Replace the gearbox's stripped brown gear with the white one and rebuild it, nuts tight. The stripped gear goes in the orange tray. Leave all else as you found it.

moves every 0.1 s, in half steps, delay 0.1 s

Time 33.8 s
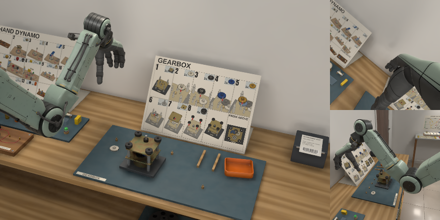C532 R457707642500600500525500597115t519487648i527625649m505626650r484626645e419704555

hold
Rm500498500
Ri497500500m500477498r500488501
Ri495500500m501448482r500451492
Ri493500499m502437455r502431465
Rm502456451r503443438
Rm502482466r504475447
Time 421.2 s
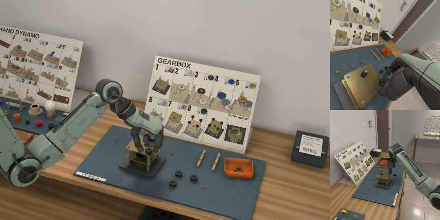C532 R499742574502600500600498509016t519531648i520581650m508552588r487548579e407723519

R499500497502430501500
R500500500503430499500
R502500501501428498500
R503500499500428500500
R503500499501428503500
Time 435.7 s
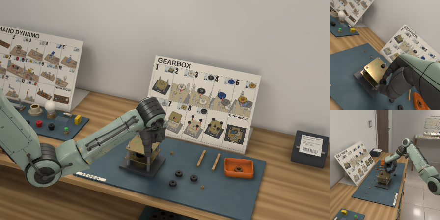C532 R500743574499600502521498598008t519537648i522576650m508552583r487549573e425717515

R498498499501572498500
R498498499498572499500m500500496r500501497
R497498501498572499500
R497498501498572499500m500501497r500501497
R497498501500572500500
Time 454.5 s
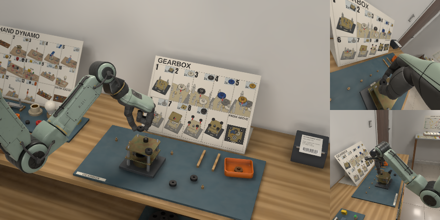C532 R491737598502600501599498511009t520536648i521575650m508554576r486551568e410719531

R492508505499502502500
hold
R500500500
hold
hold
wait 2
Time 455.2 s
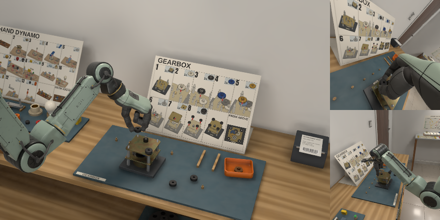C532 R489739599502600500600498509009t520536648i521575650m508554576r486551568e409719532

R500502500
R499506502
R499508502
R500506500
R500506500
R500508500
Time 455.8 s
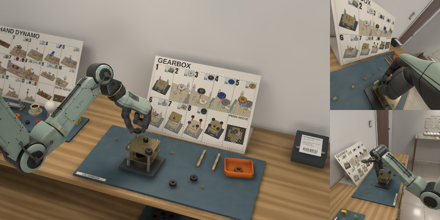C532 R489740599502600500600498509009t520536648i521575650m508554576r486551568e409719531

R500508500
R500506500
R500506500
hold
hold
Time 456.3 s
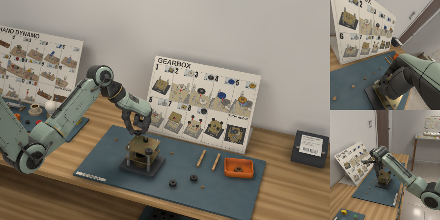C532 R489742599502600500600498509009t519536648i521575650m508554576r486551568e408720531

hold
R500500500500528500500
R500500500500556500500
R500500500500564500500
R500500500500562500500t502510498i502489497
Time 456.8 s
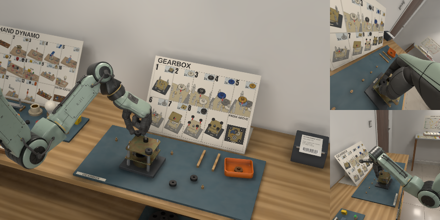C532 R489742599502600500598498482009t519536648i521575650m508554576r486551568e409718535

R500500500499562502500t501504499i501496499
R498498499497554501500t501500500i500501500
R497498501498506499500t500499500
R495496501500454500500
R495496497500430500500t500499500i500500499
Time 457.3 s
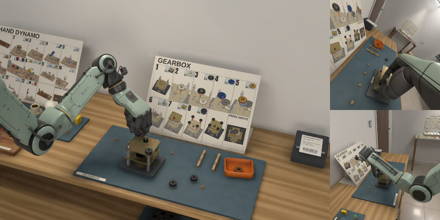C532 R489742599502600499589498454012t519535648i521578650m508554576r486551568e413713544

R498498496500426500500t500497500i500501500
R500500500500428500500t500498500i500500499
R501502503502428501500
R500502500502428501500
R501500498503428499500
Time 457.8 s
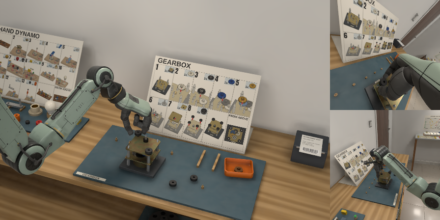C532 R489742599501600500598499521015t519533648i520580650m508554576r486551568e408720530

R502500497503428499500
R501500498502430501500
R500500500502430501500
R503500499502432501500
R501500498500430500500
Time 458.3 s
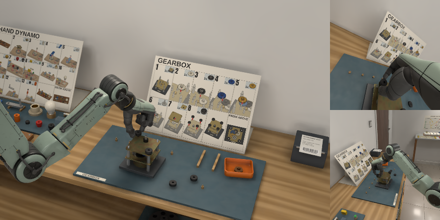C532 R489742599501600501563499578015t519533648i520580649m508554576r486551568e411721523

R501500498500428500500t500499500i499501500m500499506r500498505
R503500499502428501500m500498509r500497508
R503498499501428503500t501500501i500501501m500499512r500498511
R502498501501428503500t500504501i500497501
R502500501501428503500t500504500i500496500
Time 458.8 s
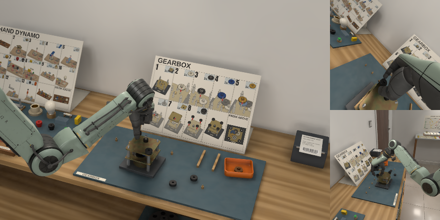C532 R489742599501600502498498600015t519532649i520581650m508552587r487548578e423716525

R503500499499428502500t500502500i500498500
R502498501500432500500t501505499i501495499r500500499
R500498500500478500500t501511497i502489497m500500496r500500496
R498500499499538502500t501515495i502485495
R497498498499566502500m500500496r500500496
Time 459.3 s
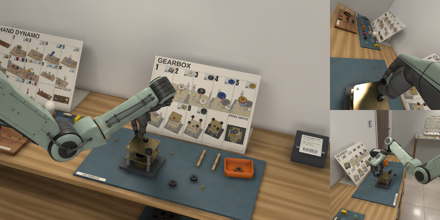C532 R489742599499600502458498591009t520536648i521576650m508553587r486549577e436707531

R497498498500572500500t502515496m500500496r500500497
R498498499501574498500i502486496m500500496r500500497
R498498499500574500500m500500496r500501497
R497498501500572500500
R497498501499572497500t504514496m500500496r500501497
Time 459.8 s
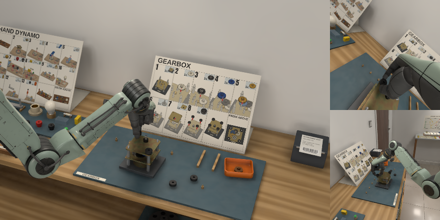C532 R489742598499600502526498597008t518537648i521576650m508553581r486549572e421717524

R497498501499572497500
R497498501500570500500m500501497r500501497
R497498501500570500500
R497498501498570499500
R497498501498570499500
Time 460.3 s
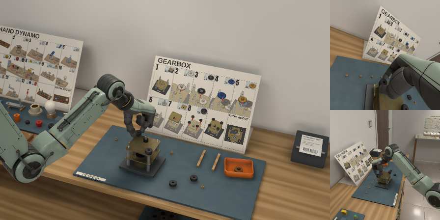C532 R489742599500600502581499559008t518537648i521577650m509554576r486551568e410721523

R497498501498572499500
R497498501498572499500
R497498501498572499500
R497498501498574499500
R499498502498574499500t504513497i502486497r500501499
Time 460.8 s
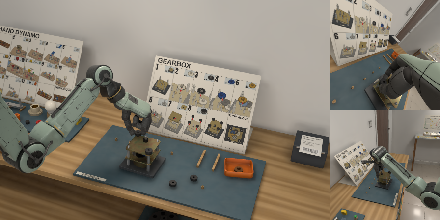C532 R489742599501600501600499495008t519538648i521577650m509554576r486551568e408719531

R499498502497572501500t502506499i501493499r500501500
R498498503497572501500t499500500i500501500r500499500
R499498502497554501500t499500500r500499501
R499498502497524501500t500499499
Ri500500499
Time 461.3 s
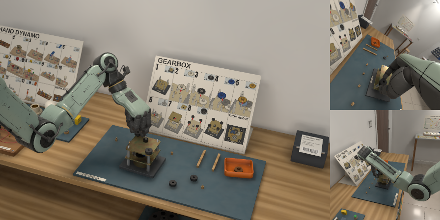C532 R489742599502600499580498440011t518536648i521579650m509554576r486550568e414712546

R498498499t501498500i500501500
Rt500498500i499502499
hold
R500500500502494501500i500501500
R500500500502466501500t500498501i500500501m500499505r500499504
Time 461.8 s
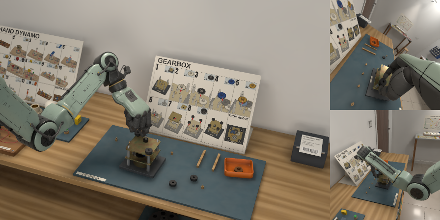C532 R489742599501600499580498440014t519534648i520581649m509554576r486551568e415711547

R498498499500440500500m500498508r500499506
R499498497501428498500m500498509r500499507
R499500497501428498500t501499500m499500506r500499506
R501502498500428500500m499500503r500499504
R501502498502428501500m500500503r500500503
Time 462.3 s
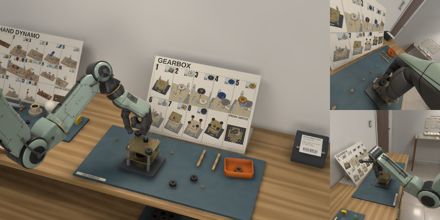C532 R488742599501600500600499495015t519532649i520581650m508552586r487549577e409718535

R501502498503428499500m500501502
R501500498503428499500m500501502r500500501
R501500498502430501500
R501500498502430501500m500500501
R500502500502430501500
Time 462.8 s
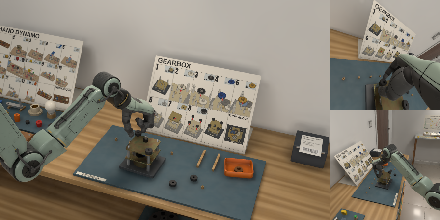C532 R489742599501600501580499560016t520532649i520581650m508552589r487549579e409721524

R500502500500432500500
R503500499500432500500
R503500499502428501500
R501500498502428501500
R503500499501428503500t500501500i500498500
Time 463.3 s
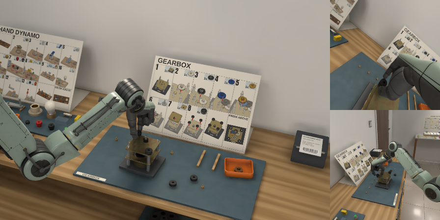C532 R489742599501600502531498595016t520532649i520581650m508552589r487549579e418719523

R502500501499428502500t500505500i501494500
R502500501499428502500
R500500500499428502500t500501500i500499500
R500498500501434503500t500505499i500494499m500500499
R500498500501484503500t500510497i501488496m500500496r500500497
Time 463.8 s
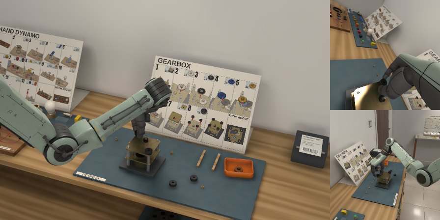C532 R489742599500600502457498590011t520534649i521577650m508552589r487549579e434709530

R500498500500542500500t501515496i502485495
R498498499498568499500m500500496r500500496
R498498499500572500500t501515496i502486496m500500496r500500497
R498498499500572500500t502515496m500500496r500500497
R498498499500574500500t503515496m500500496r500500497
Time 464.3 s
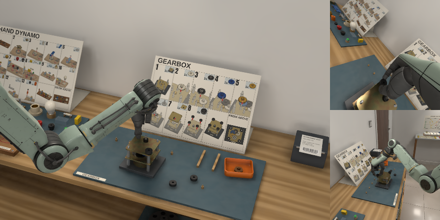C532 R489742599499600502499498600009t518536648i521575650m508553583r487549574e427714526

R498498499500574500500m500500496r500501497
R498498499501572498500
R498498499499570497500m500500497r500501497
R497498501498570499500
R497498501500570500500i503484495m500501498r500501497
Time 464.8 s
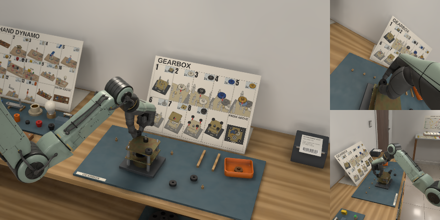C532 R489742599501600502563498578008t519537648i521576650m508553578r487550570e413721523

R498498499500570500500
R497498501498570499500
R497498501498572499500
R497498501498572499500
R497498501497572501500
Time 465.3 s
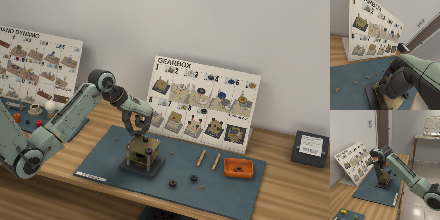C532 R489742599501600502598498521009t519537648i522576650m508554576r487551568e407721527

R497498501497574501500
R496498502497574501500t503512497i501486496r500501500
R496498502497574501500t501506499i500494499
R496498502497570501500t499500500i501500500r500499500
R497496501497528501500t500499500i501500500r500499500
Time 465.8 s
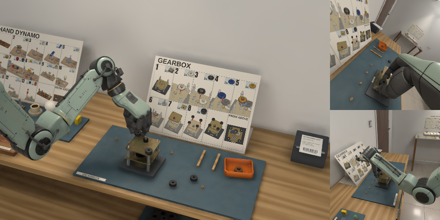C532 R489742599502600500588499453009t520537648i521577651m508554576r487551568e412715541

R497496501499470502500t500499500i500500499
R498498499500436500500t500499500i500500499
R499498497500428500500t500498500i500501500
R499500497500428500500t500497500i500501500
R500502500501426498500i500501500
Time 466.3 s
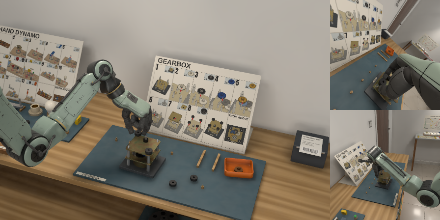C532 R489742599501600500599499489013t519534648i521580650m508554576r487550568e410717536

R500504500503426499500
R501502498502428501500m500500501r500500501
R502500497500430500500t500499500i499500500m500499506r500499506
R501500498503430499500m500500507r500499506
R500502500502430501500m500500507r500499507
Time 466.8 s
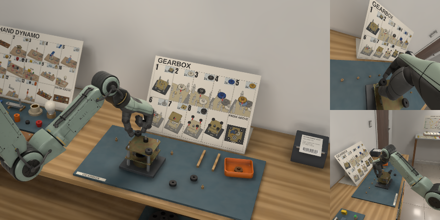C532 R489742599502600501583498555015t519532648i521581650m508553580r487550571e408721525

R501500498502432501500m500501505r500499506
R503500499502432501500r500499505
R503500499500430500500m499500503
R503500499500428500500
R502500501501428503500m500500502
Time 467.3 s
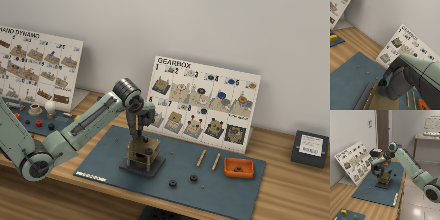C532 R489742599502600502530498595016t519532648i520581650m508553587r487548579e416719523

R502500501501428503500t500503500i500496500m500499502
R503500499499426502500t500504500i500494500
R501500498499428502500t500504500
R500498500499428502500t500501500i500497499
R500498500499462502500t501506498i501492497m500500498r500500499
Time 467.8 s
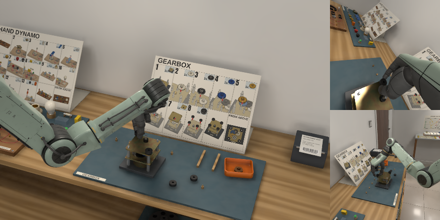C532 R489742599500600502462498592010t519535649i520577651m508552589r487548579e433710529

R500498500499520502500t501512497i502487496m500500496r500500496
R498498499500560500500t501514496i502486496
R497498498500572500500i502486496m500500496r500500496
R498498499500574500500m500500496r500500497
R498500499500574500500t504513497m500500496r500500497
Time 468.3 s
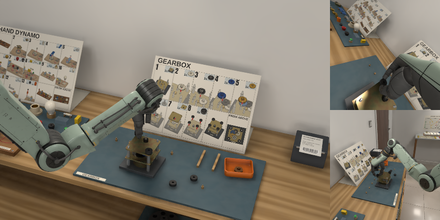C532 R489742599499600502493498600008t517537648i521576650m508552584r487548574e429713527

R498498499501572498500m500500496r500501497
R498498499501572498500
R498498499500572500500m500500496r500501497
R497500501498570499500
R497500501498570499500
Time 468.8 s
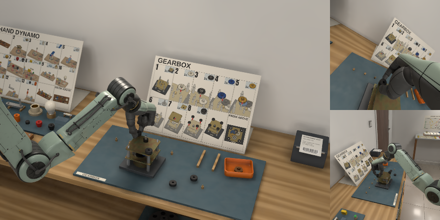C532 R489742599500600502559498581008t518537648i521576650m508553578r487549570e414720523

R497498501498570499500t504513496m500501498r500501498
R497498501498570499500
R497498501498572499500
R497498501498572499500r500501500
R496498502498572499500
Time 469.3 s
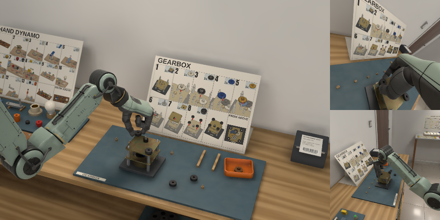C532 R489742599501600501596499526009t519537648i521576650m508554576r487551568e408721526

R496498502498572499500
R496498502498574499500
R498498503499574502500t502508498i501491498
R498498503499572502500t500501500i500499500
R498498503497562501500t500499500i500501500
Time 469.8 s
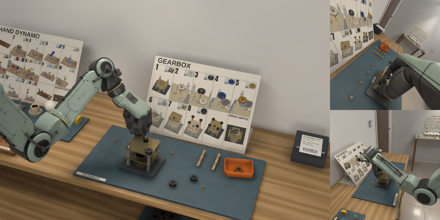C532 R489743599501600501591499458009t519537648i521577650m508554576r487551568e411716539

R499498502497534501500
Rt500499500
Rt500499500i500500499
Rt501497500i500501500
R497498501500488500500i500502500
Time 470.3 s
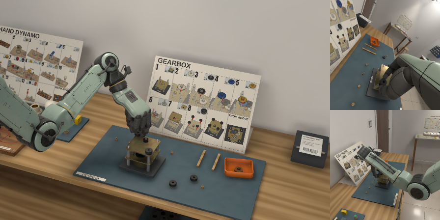C532 R489742599501600499580499440012t519535648i521579650m508554576r487551568e415711546

R497498501500460500500t500499500
R498498499500436500500
R498498496500428500500i500499500
R499500497500428500500
R501502498501428498500
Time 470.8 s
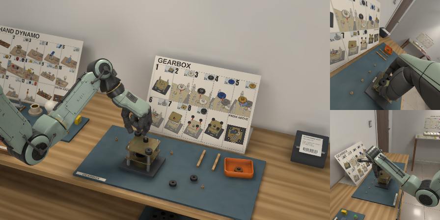C532 R488742599501600499599499484015t519533648i520581650m508554576r487551568e410717537

R501504498503428499500
R501502498502426501500
R501500498502428501500
R501500498502430501500
R501502498502432501500
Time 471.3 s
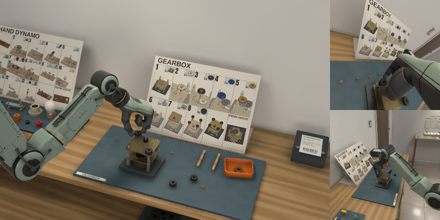C532 R489742598501600500586499551014t519533648i520580650m508554576r487551568e408721525

R500502500502432501500
R500500500502430501500
R501500498502430501500m500500501r500499501
R503500499502430501500t500499500m500499506r500498505
R503500499499428502500i499501500m500498508r500499506
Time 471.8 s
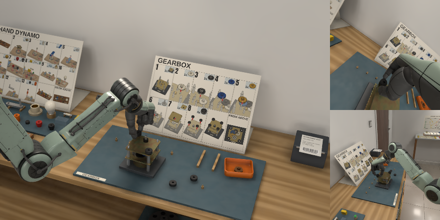C532 R489742598501600502536498593014t519533648i520580650m508553576r487551568e415720523

R502498501499426502500t500500501i500497500m500499512r500498510
R502500501501428503500t501503501i501495500
R501500498501428503500t501504500i501495500
R500500500500428500500t500502499
R502498501500442500500t501506498i501493498m500501498r500501499
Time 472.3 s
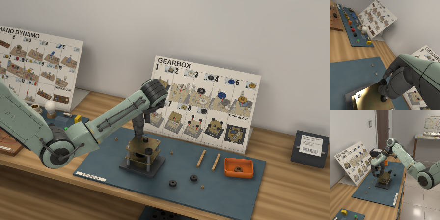C532 R489742599500600502467498594010t520535649i521578651m508552590r487548579e431711528

R500498500499496502500t501511497i502487496m500499496r500500496
R498500499499548502500t501514496i502485495m500500496
R497498498500570500500m500500496r500500496
R498498499500574500500t501514497m500500496r500500497
R498498499500574500500m500500496r500500497
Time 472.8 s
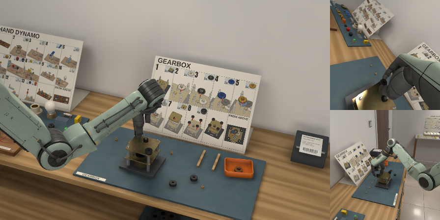C532 R489743599499600502488498599008t518536648i521576650m508552584r487548575e430712528

R498498499501572498500t503514497m500500496r500501497
R499498497499572497500
R498498499498574499500m500500496r500501497
R498500499500572500500
R498498499501570498500t503512496i502484495m500501497r500501497
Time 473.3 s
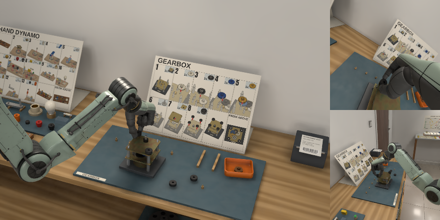C532 R489742599500600501554499584008t518537648i521577650m508552578r487550570e414720523

R498498499499570497500
R498498499498570499500
R498498499498570499500i502485496m500501499r500501499
R498498499498572499500
R498498499498572499500
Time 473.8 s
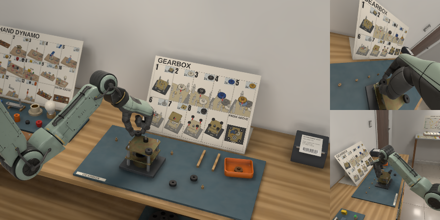C532 R489743599501600501595499532009t520537648i521577650m508554576r487551567e408721526

R497498501498572499500
R497498501498574499500
R497498501497574501500t501510498i502487497
R497498501497572501500t500504499i500495499
R497498501499564502500t500499500i500501500
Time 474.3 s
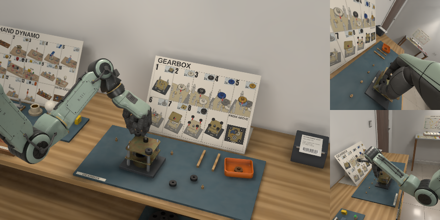C532 R489743599502600500593498463009t520537648i521577650m508554575r487551567e410716538

R498496499499516502500
R498496499497460501500t500499500
R498496496500434500500t500499500i500500499
R498498496500428500500t500497500i500502500
R501502498500426500500t500498500
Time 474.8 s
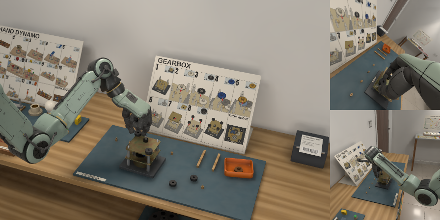C532 R488742599501600500598499478012t520535648i520580650m508554575r487551567e411716538

R502504501503426499500i500501500
R500502500503428499500m500500502r500499501
R499500497500428500500t500499500m500499506r500498506
R501498498500428500500t500498501m500498509r500499508
R503500499503430499500m500497506r500500508
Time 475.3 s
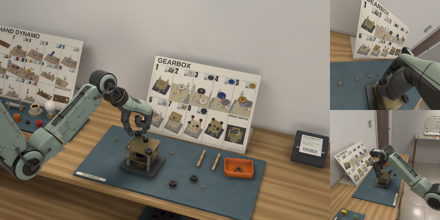C532 R488742598501600500589499546015t520533648i520582650m508553580r487550571e408721526

R503502499502432501500m500498505r500499506
R501502498502432501500t500499500m500499504r500499504
R501500498502430501500
R503500499501428503500m500501502r500500501
R502498501501428503500m499501502
